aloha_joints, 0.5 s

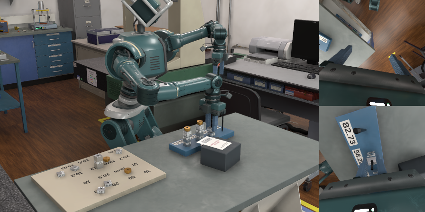R joints 74 45 -79 102 -101 92 -10, 458 -198 65, 0 0 -100, 91 -42 0, 23. L joints 109 48 -95 118 -75 92 -109, 381 169 210, 0 0 -100, 0 100 0, 110. Torso joints 405. Base. Camera 879 -1665 678, -39 86 -32, 91 41 -1
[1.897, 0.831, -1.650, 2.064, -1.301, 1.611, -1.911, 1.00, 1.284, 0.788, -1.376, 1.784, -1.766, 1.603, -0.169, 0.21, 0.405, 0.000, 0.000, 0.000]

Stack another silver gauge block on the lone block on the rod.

[1.897, 0.831, -1.650, 2.064, -1.301, 1.611, -1.911, 1.00, 1.280, 0.788, -1.378, 1.783, -1.770, 1.598, -0.169, 0.33, 0.405, 0.000, 0.000, 0.000]
